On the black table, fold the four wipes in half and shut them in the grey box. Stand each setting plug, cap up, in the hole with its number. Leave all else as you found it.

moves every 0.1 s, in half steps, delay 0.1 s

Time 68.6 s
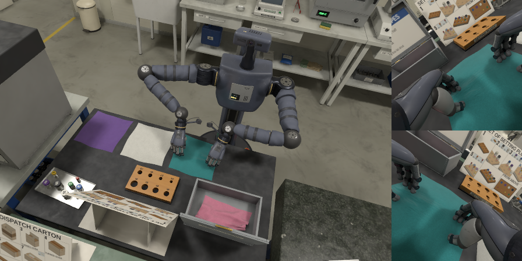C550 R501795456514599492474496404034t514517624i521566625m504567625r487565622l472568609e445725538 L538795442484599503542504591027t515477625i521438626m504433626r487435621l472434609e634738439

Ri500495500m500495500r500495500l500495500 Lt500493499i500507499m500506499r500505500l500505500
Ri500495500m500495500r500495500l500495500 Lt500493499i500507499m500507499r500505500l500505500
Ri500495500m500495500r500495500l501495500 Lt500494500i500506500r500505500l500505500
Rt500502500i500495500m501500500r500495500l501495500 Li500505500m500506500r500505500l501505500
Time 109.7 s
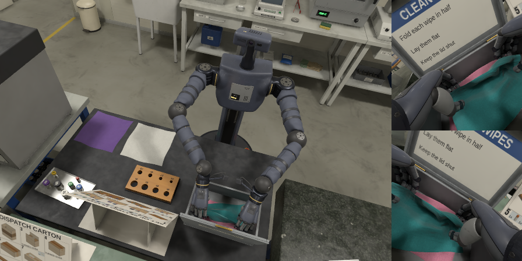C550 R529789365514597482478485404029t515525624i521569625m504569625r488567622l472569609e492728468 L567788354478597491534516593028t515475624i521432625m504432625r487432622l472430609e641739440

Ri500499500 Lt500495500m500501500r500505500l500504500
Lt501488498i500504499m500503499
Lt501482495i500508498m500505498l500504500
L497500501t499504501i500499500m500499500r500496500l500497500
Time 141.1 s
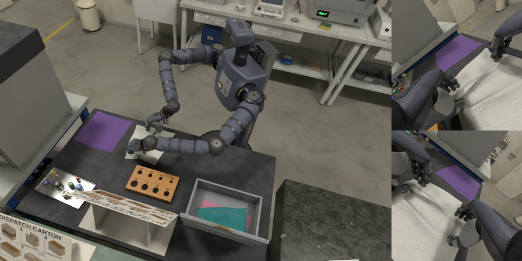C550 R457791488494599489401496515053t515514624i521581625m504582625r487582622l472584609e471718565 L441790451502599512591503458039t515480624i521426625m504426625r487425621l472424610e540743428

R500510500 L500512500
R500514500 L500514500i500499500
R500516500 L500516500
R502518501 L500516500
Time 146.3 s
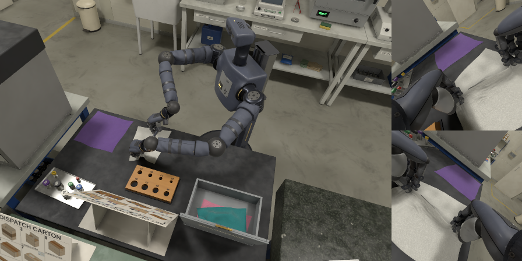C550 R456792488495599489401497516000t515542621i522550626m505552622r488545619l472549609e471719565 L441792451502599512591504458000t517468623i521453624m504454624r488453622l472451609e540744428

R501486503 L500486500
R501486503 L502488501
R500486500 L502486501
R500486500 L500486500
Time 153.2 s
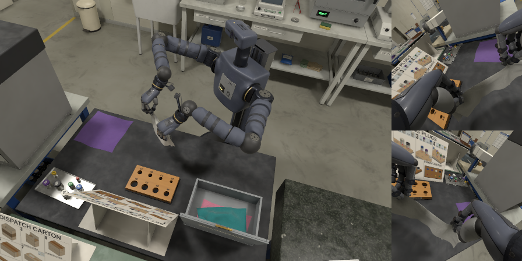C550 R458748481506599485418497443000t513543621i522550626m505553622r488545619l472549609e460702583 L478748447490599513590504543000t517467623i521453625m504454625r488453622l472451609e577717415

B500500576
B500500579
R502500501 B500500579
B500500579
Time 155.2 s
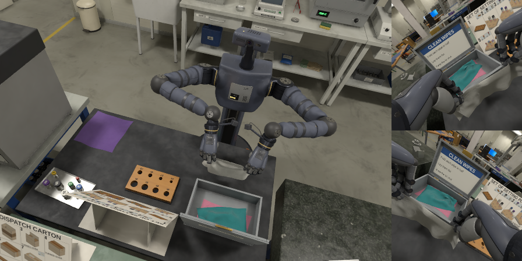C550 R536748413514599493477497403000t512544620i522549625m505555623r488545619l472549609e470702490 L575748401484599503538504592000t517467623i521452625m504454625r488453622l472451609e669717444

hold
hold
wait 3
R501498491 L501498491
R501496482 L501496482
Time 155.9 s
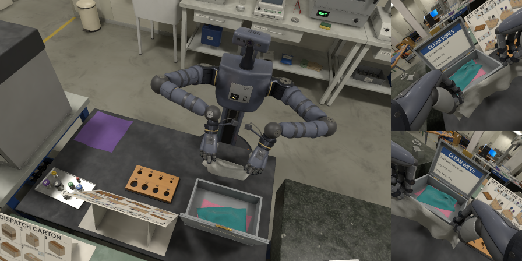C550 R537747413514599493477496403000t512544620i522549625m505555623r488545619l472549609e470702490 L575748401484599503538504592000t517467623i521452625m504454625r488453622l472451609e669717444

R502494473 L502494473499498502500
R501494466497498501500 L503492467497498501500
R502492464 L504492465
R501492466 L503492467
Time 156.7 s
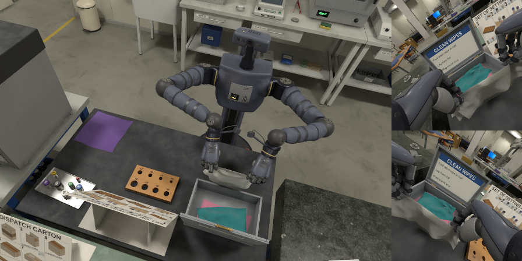C550 R537745399514599491478494403000t512544620i522549625m505555623r488545619l472549609e476703484 L576745387483599500537506593000t517467623i521452625m504454625r488453622l472451609e666717442

R502494473 L502494473
R500496479497498501500 L500494479
R500496488 L502496489499498502500
hold
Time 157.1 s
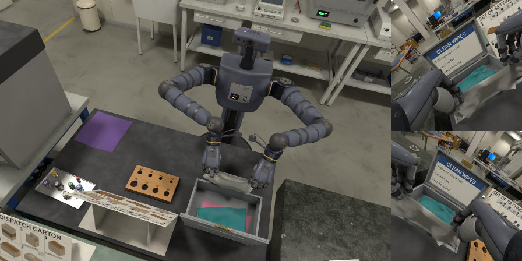C550 R538744393514599490479493402000t512544620i522549625m505555623r488545619l472549609e480703481 L576744381483599500536507593000t517467623i521452625m504454625r488453622l472451609e663717442

hold
R500500500 L500498500
hold
hold
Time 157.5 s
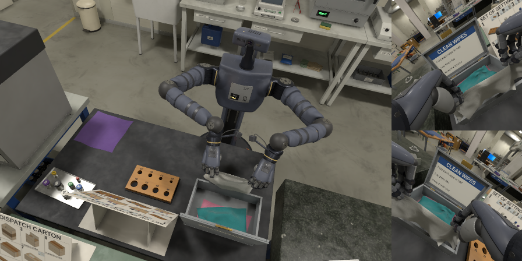C550 R538743393514599490479493402000t512544620i522549625m505555623r488545619l472549609e480703481 L576743381482598499536507593000t517467623i521452625m504454625r488453622l472451609e663717442

R499504502 L500504500
R499510502 L500510500
R500516500 L500518500
R500522500 L502522501e506504501
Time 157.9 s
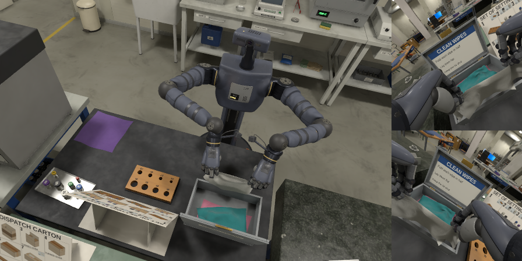C550 R538745393513599490479493402000t512544620i522549625m505555623r488545619l472549609e480704481 L576745381482598499536507593000t517467623i521452625m504454625r488453622l472451609e663717442

R500526500 L502528501e508506502
R500530500 L500530500498500499500
R500532500 L500532500
R500532500 L500530500
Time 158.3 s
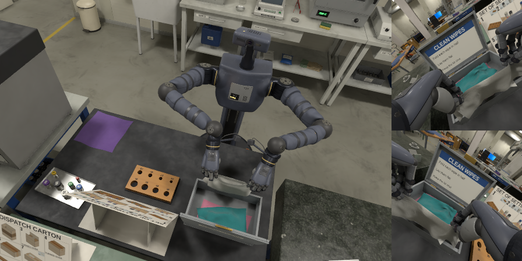C550 R538751393514599490479493402000t512544620i522549625m505555623r488545619l472549609e479706480 L576751381483598499536507593000t517467623i521452625m504454625r488453622l472451609e664719442

R500532500 L500532500
R499530502498502499500 L500532500
R498528499 L500530500499500502500
R498528499 L498528499
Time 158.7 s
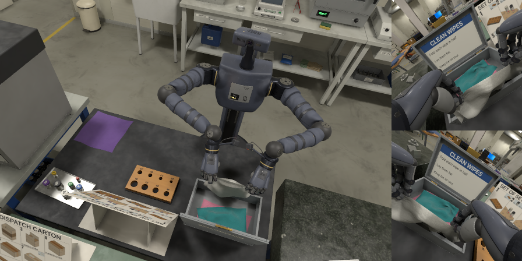C550 R538758393514598489478492403000t512543620i522549625m505555623r488545619l472549609e479709480 L576758381483598499536508593000t517467623i521452625m504454625r488453622l472451609e665723442

R499526497499500502500 L499524497
R499524495 L499524495498500499500
R495522488497500501500 L495522488497500501500
R493520480 L494518478
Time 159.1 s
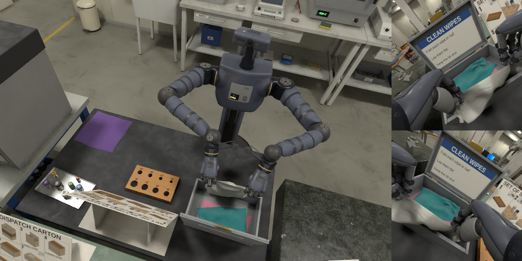C550 R537764391513598488478491403000t512543620i522549625m505555623r488545619l472549609e479712479 L576764380482598498536509593000t517467623i521452625m504454625r488453622l472451609e665726442

R491518472 L491518472
R490518469497500501500 L490518469497498501500e481502493
R492520470e513510489 L492518470
R492520474 L493518473497500501500
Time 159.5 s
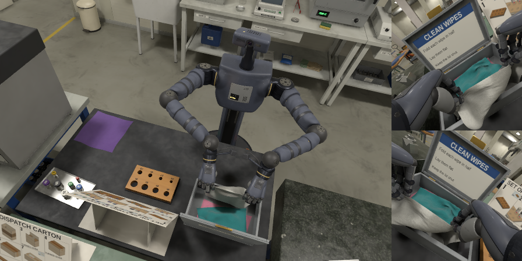C550 R535768385513598487478490403000t512543620i522549625m505555623r488545619l472549609e481716477 L574768374482598496535510593000t517467623i521452625m504454625r488453622l472451609e661728440

R491518476497500501500 L494520475
R493522477 L494524478497500501500
R493522477497502501500 L493522477
R493522477 L493522477497498501500
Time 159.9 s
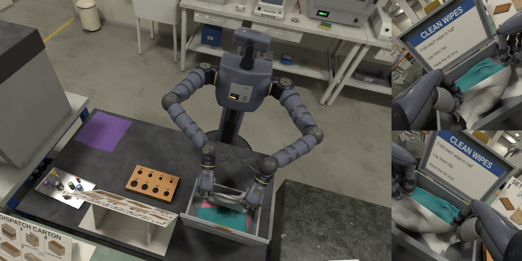C550 R534773380513598486478489403000t512543620i522549625m505555623r488545619l472549609e483718475 L572773368481598495535512593000t517467623i521452625m504454625r488453622l472451609e657729439

R493522477497500501500 L493522477
R493522477497500501500 L494522478497500501500
R493520477497500501500 L494522478
R494522478497500501500 L495522476497500501500
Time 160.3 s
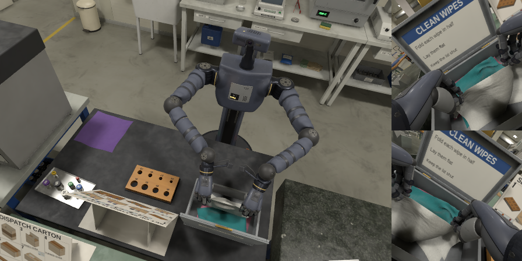C550 R532778374512598484478487403000t512543620i522549625m505555623r488545619l472549609e486721473 L571778363481598493535513593000t517467623i521452625m504454625r488453622l472451609e653732439

R494522478 L493520477
R492522479497500501500 L493520477
R493520480 L493520480499498502500
R492520482 L495520481497498501500
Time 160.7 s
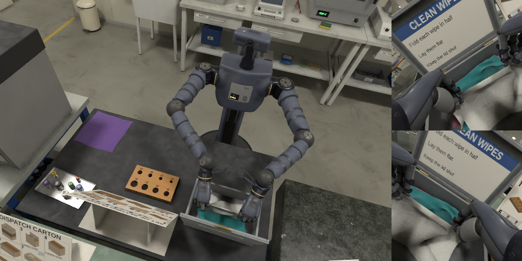C550 R531783370512598483478486403000t512543620i522549625m505555623r488545619l472549609e490725471 L569782358480598493535514593000t517467623i521452625m504454625r488453622l472451609e648735438

R494516483498502499500 L496518484
R496516486 L497516485
R495512488 L496512486
R496510491499500502500 L496508491
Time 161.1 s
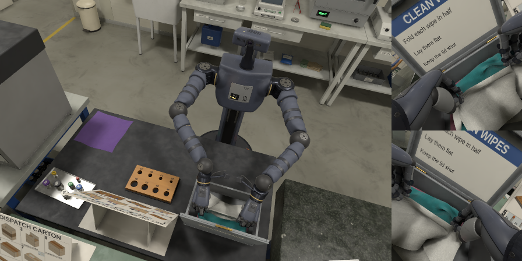C550 R529786366512598482477485404000t512543620i522549625m505555623r488545619l472549609e493728470 L568786354480598491534515593000t517467623i521452625m504454625r488453622l472451609e644737438

R499506495 L499506495499500502500
R499502497
hold
R500500500 L500498500
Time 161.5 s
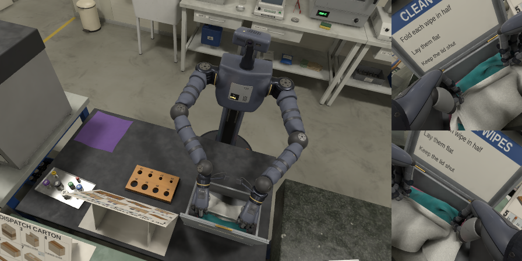C550 R529787365512598482478485404000t512543620i522549625m505555623r488545619l472549609e494729469 L568788353479597491534516593000t517467623i521452625m504454625r488453622l472451609e642738438

hold
R498500499498500499500 L499498497
R497498494496500500500 L499498495497500501500
R496498491495500501500 L498496492495500501500
R496496491495502501500 L500498488495498501500
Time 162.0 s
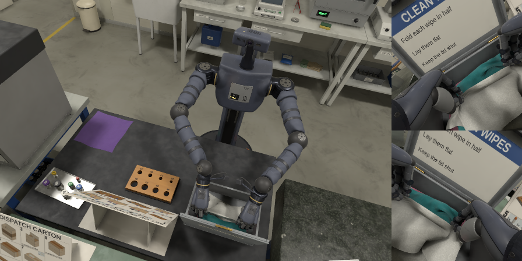C550 R529787364512597480478483404000t512543620i522549625m505555623r488545619l472549609e494730469 L567787352479597490534517592000t517467623i521452625m504454625r488453622l472451609e641738438

R496496491495502501500 L498498487494498503500
R494496490495500501500 L498496487494498503500
R494498490495500501500 L500496488495500501500
R496498491495502501500 L499498490495500501500
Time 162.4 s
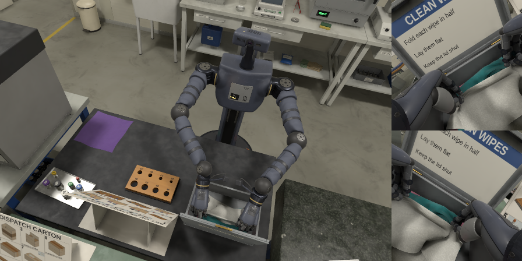C550 R528786361511596476477479405000t512543620i522549625m505555623r488545619l472549609e495730469 L567786349477596485533522592000t517467623i521452625m504454625r488453622l472451609e641739438

R497498494495502501500 L500498493
hold
Ri496474486
hold
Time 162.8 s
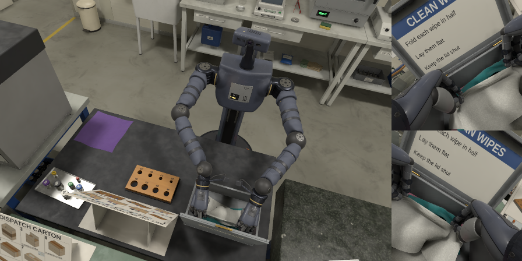C550 R528786360510596473476476406000t512543620i522549625m505555623r488545619l472549609e496730468 L567786348477596484532524592000t517467623i521452625m504454625r488453622l472451609e640739438

Rt508532481m500493497
Rt508531482i496476487 Lt504460479r500499500
R499498502t506520490i498486493m500498499r500506502l499505501 L502500501t502470487i498514493m501503497r499494500l499495501
Rt504500500i499504499m500506501r499513502l499512501 L502500504t499491497i500495499m500489500r500490500l499487501
Rt504486504i500514501m500510502r499516502l500519501 Lt498505501i500485501m500486500r499480502l500483500
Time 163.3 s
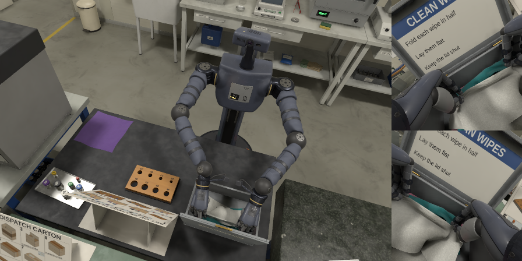C550 R528786360510596473476476406000t511543620i520550625m504556624r488548620l472552610e495730468 L567786348477596483533524592000t517466623i522451625m504452625r487450622l471448610e640739438

Rt505482505i501516500m500510502r500511501l501513499 Lt497508501i499484500m500483500r500486500l501487500
R498498499t504483504i501515500m500511502r500510501 Lt498511502i499485500m500487501l501493499
Rt501494501i500506500m500509502l501502499 Lt499504501i500494500m500490501l501497500
Ri500501500m500507501 Li500499500m500492501
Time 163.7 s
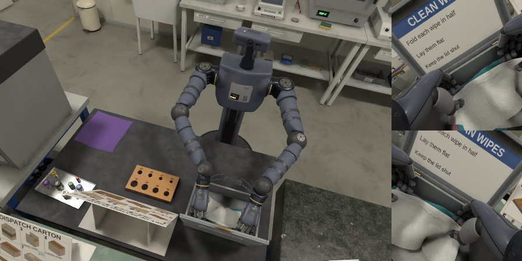C550 R528786361509596473476476406025t516526625i521567625m504565625r487564621l472567609e495730469 L567786349477596483532524592023t515473624i521433625m504437624r487434622l472433609e641739438

Rt499502499 Lm500493501l500499500
Ri500499500
hold
hold
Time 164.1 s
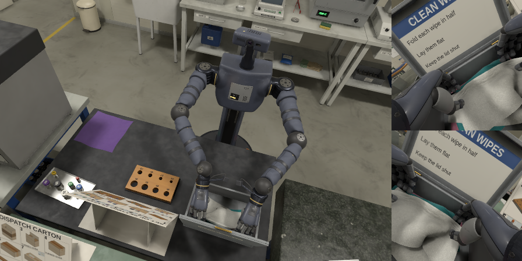C550 R527786360510596473476476406025t515528624i521566625m504569626r487566622l473568609e495730469 L567786349477596483532524592025t515472625i521434625m504431625r487434622l472432609e641739438

R502492501m499500499 L498492499m500499501
R502484501m499499499 L497486501
R500478500503500499500m500497499 L499478502m500501500
R501474503 L501472503503500499500m500503499
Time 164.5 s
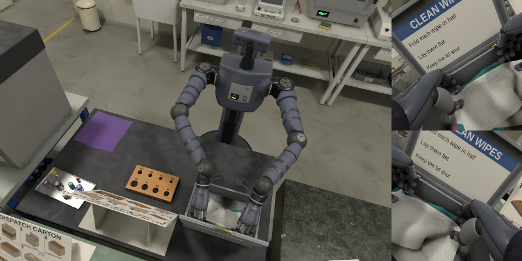C550 R528784360510596473476476406025t515528624i521566625m503569625r487566622l473568609e495729469 L567784349477596483532524592026t515472625i521434625m504430626r487434622l472431609e641739438

R501472503503498499500m501497500 L501468503m500504499
R501470503503498499500 L501470503504500498500
R501470503504500500500 L501472503
R501472505505500499500 L500472504503502499500
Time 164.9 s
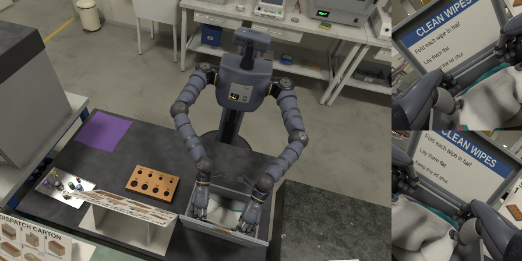C550 R528778361510596475477478405023t515528624i521566625m504566625r487566622l473568609e494726469 L567778349478596486533521592024t515472625i521434625m504434625r487434622l472431609e641735437

R503472506505498499500 L503474506505502499500e504478500
R504474509 L504474509
R504474514505500499500 L504472514504500498500
R504474516505500499500 L504476516506500497500
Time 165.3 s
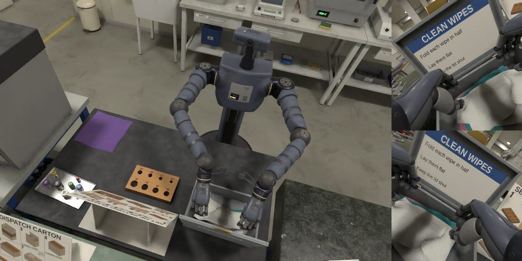C550 R528772363511597479477482404023t515528624i521566625m504566625r487566622l473568609e494722469 L568772351479597488534518592023t515472625i521434625m504434625r487434622l472431609e642731437

R508476518505498499500 L506474517506502497500
R507478520508498498500 L507476520506502497500
R506478522508500498500 L507478523508502498500
R506480522507500500500 L507480523508502498500
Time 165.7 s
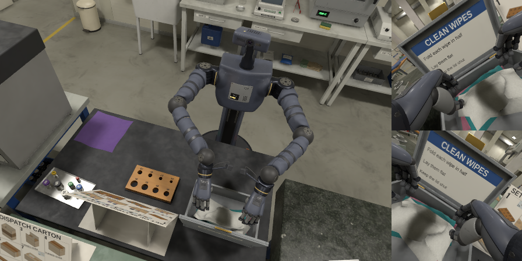C550 R530767367513598484478487403023t515528624i521566625m504566625r487566622l473568609e492719470 L569767355481598494535513593023t515472625i521434625m504434625r487434622l472431609e644728437

R505484519505498499500 L505484519
R505488515505498499500 L503490515504500498500
R502494508 L502496508
R501498503
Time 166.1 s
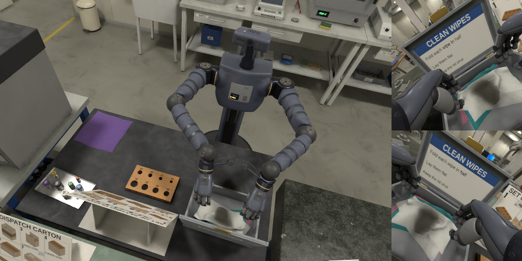C550 R531764371513598488479492403023t515528624i521566625m504566625r487566622l473568609e490716471 L570764359482598497535509593023t515472625i521434625m504434625r487434622l472431609e647726437

hold
hold
L501498498499504497500t500498500l500501500
L502498497499508495500t500499500i500499500r500501500l500502500
L504500493499510490500t501493498i500503499m500502499
